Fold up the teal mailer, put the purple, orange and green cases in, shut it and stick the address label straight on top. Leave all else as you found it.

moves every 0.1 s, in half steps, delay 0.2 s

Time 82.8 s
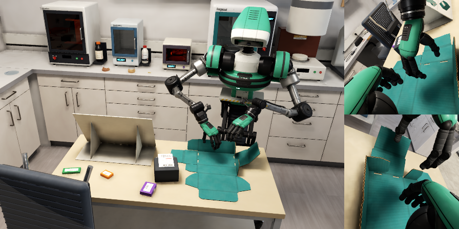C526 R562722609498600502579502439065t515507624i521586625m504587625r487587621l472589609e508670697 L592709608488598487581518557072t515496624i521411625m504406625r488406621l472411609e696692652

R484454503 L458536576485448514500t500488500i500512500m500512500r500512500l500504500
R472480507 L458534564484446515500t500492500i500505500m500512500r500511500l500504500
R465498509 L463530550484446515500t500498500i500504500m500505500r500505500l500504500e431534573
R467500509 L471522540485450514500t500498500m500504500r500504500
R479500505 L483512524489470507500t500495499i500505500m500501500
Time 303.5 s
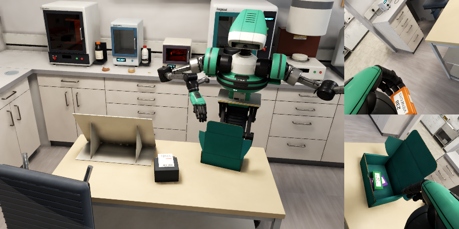C526 R545690633500600500543500410096t515490624i521603625m504604625r487604622l472602603e495662726 L738662573500600500557499582051t515488624i521423625m504422626r488421622l473427609e731656658

L389536530500508500500
L384534533500510500500
L382534532500514500500
L385534531502516501500
L387534532502518501500
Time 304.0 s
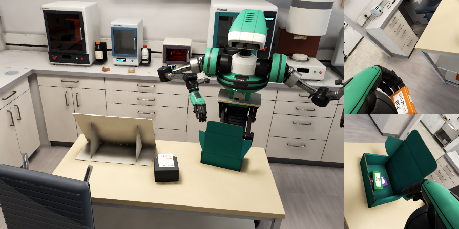C526 R545690633500600500543500410096t515490624i521603625m504604625r487604622l472602603e494662726 L712670580501600500563499578051t515488624i521423625m504422626r488421622l473427609e728672663

L387534532502522501500
L384534533499524502500
L384534533499524502500
L386534533501526503500
L386534533502528501500
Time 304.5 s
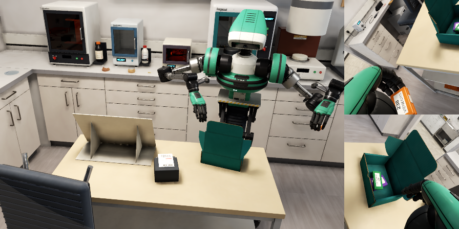C526 R545690633500600500543500410096t515490624i521603625m504604625r487604622l472602603e495662726 L683679588501600500576499565051t515488624i521423625m504422626r488421622l473427609e722681664

L386534533500528500500e469526487
L387534532499530502500e463526485
L387534532501530503500e461522479
L385532529501532503500e458518476
L385534529499532502500e452520474
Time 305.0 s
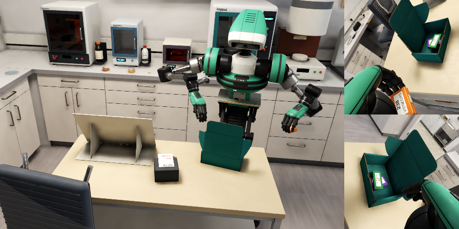C526 R545689633500600500543500410096t515490624i521603625m504604625r487604622l472602603e494662726 L654688597501600500590499543051t515488624i521423625m504422626r488421622l473427609e714687661

L386534527499532502500e446520472
L386536527499532502500
L385536525499532502500
L384538520499532502500
L386538516499530502500
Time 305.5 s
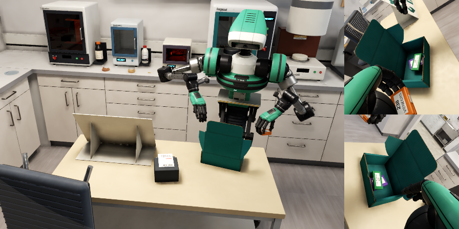C526 R545690633500600500543500410096t515490624i521603625m504604625r487604622l472602603e494662726 L624697604500600500599500516051t515488624i521423625m504422626r488421622l473427609e700691653

L385540514499528502500
L386540510500526500500
L395540503500520500500
L406536496499516502500
L421534491499510502500
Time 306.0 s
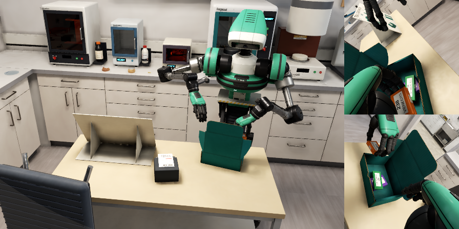C526 R545690633500600500543500410096t515490624i521603625m504604625r487604622l472602603e494662726 L595708608501600501600499492051t515488624i521423625m504422626r488421622l473427609e680692646

L434528489
L461518490
hold
hold
L503498499
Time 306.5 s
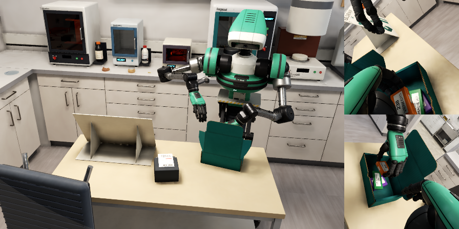C526 R545690633500600500543500410096t515490624i521603625m504604625r487604622l472602603e494662726 L581714606500600501599500487051t515488624i521423625m504422626r488421622l473427609e669691644

hold
hold
L492526497500502500500
L488552498500504500500
L490562499500504500500
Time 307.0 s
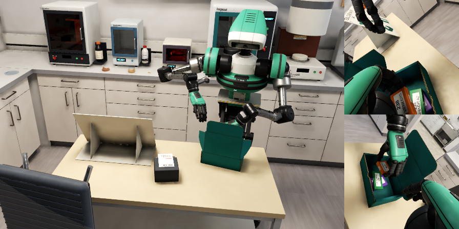C526 R545690633500600500543500410096t515490624i521603625m504604625r487604622l472602603e494662726 L581715606500600500599500487051t515488624i521423625m504422626r488421622l473427609e669692645

L494556498498504499500e508502503
L498546499e509498499
L501534498500502500500
L502518501
L499506502499502502500
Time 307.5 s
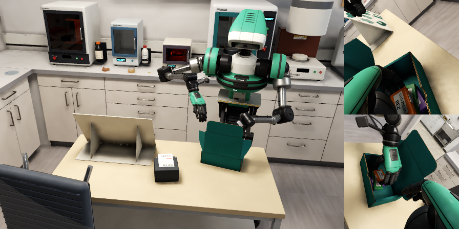C526 R545690633500600500543500410096t515490624i521603625m504604625r487604622l472602603e494661726 L579728605501600500599499484051t515488624i521423625m504422626r488421622l473427609e669692646

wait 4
L502498501i500512498r499502500
hold
hold
hold
L500502500
L500506500
L500508500
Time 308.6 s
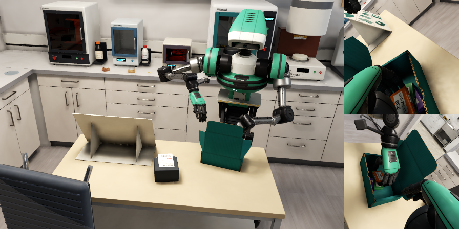C526 R545690633500600500543500410096t515490624i521603625m504604625r487604622l472602603e494662726 L579729606500600500599500483051t515488624i521423625m504422626r487421622l473427609e670693646

L502508501
L502510501
L500510500
L500510500
L499510502
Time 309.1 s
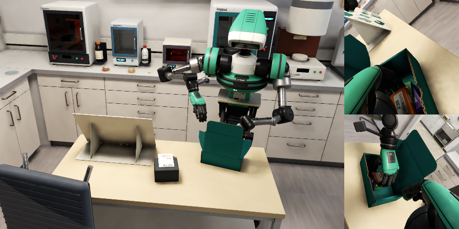C526 R545690633500600500543500410096t515490624i521603625m504604625r487604622l472602603e494662726 L580732606500600500599500483051t515488624i521423625m504422626r487421622l473427609e670693647

L502498501
L502498501
hold
hold
hold
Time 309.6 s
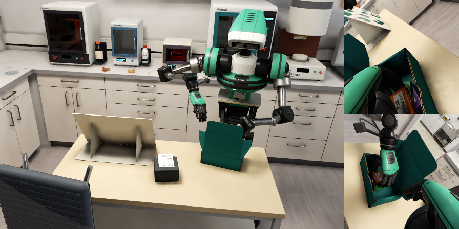C526 R545690633500600500543500410096t515490624i521603625m504604625r487604622l472602603e494662726 L580732606500600500599500483051t515488624i521423625m504422626r487421622l473427609e670693647

hold
Rt500508501i500494501m500495500r500495500l500497501 Lt501488499i500506499m500504499
Rt500513501i500488501m500490500r500489500l500493504 L500496500t500499500i500501500m500501500r500501500
Rt500513500i500488500m500488500r500488500l500494503 L500486500t500501500i500499500m500499500r500499500l500499500
Rt500511500i500491499m500488500r500488500l500496502 L502470501t500501500i500498500m500498500r500498500l500498500
Rt500511500i500491500m500488500r500488500l501493503 L505436504t500501500i500498500m500497500r500497500l500497500
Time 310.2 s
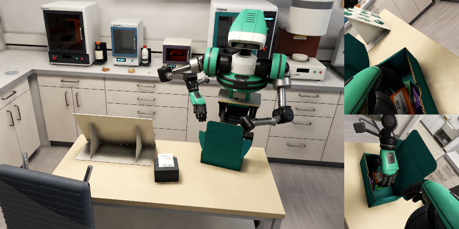C526 R545690633500600500543500410080t515500625i521594626m504597625r487596622l472598606e494662726 L580731606500600500599500483053t515490624i521422625m504422626r487421622l473427609e670693647

Rt500514500i500489500m500488500r500488500l500493503 L509408505500496500500t500502500i500497500m500497500r500496500l500497500
Rt500512500i500488500m500488500r500488500l500489502 L508408503497478508500t500504500i500494500m500494500r500494500l500491500
Rt500510500i500489500m500488500r500488500l500488501 L506422502495458515500t500502500l500489500
Rt500509500i500488500m500488500r500488500l500490500 L505416504491446518500t499500500m500497500r501498500
R507504498500502500500t500509500i500494500m500495500r500495500l500491499 L503396503491444520500t500499500
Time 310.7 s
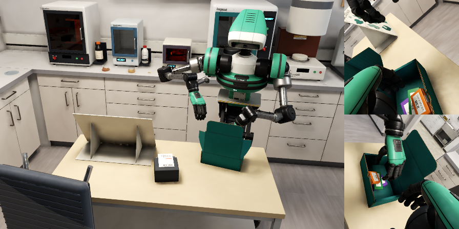C526 R545690633500600500543500410044t515518625i521577626m504577625r487577622l472585610e494662726 L581714606497600498600503493062t515493624i521417625m504416626r487415622l473419609e674692646

R534534487494516500500t500503500i500494500m500494500r500495500l500490499 L502384501491444520500t500499500l500498500
R567566473487532500500t500503500l500495500 L501382496491444520500
R588584463485540499500t500506498i500495499m500497499l500495500 L504384482491444518500
R592582463484542498500t500502500i500499500m500499500l500498500 L508392465491444518500
R587576465484542498500l500497500 L512416436491444520500
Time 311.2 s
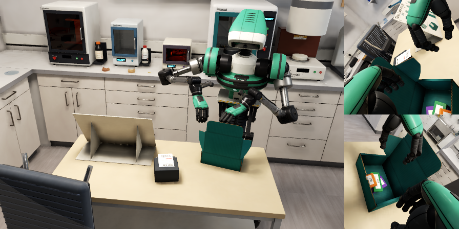C526 R554699629500600495529495404025t515527625i521566626m504566626r487567622l472571609e500673720 L581686605483597484589522540063t515493624i521415625m504414626r488414622l473412609e674692645

R578568471484542498500i500501500l500499500 L518444413491444520500
R564556476484542498500 L524488404491444520500
R548542483484540498500 L528522410489448517500
R529522491489526500500 L520528444492468510500
R511508498496510501500 L507514479497488503500
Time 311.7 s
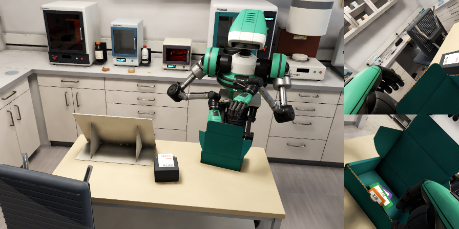C526 R573716621498598483493483402023t515528625i521565625m504566626r487566622l472568609e518695712 L585672586479592468554539575063t515492624i521415625m504414626r488414622l473412609e670691644

hold
hold
hold
hold
hold
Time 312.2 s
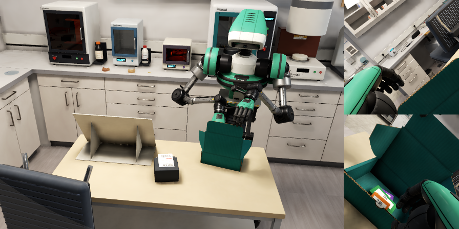C526 R575718620497598480485479403023t515528625i521566625m504566626r487566622l472568609e520696712 L587674581479591464545542579063t515492624i521415625m504414626r488414622l473412609e670692645

L500502500
L498500499
hold
hold
hold
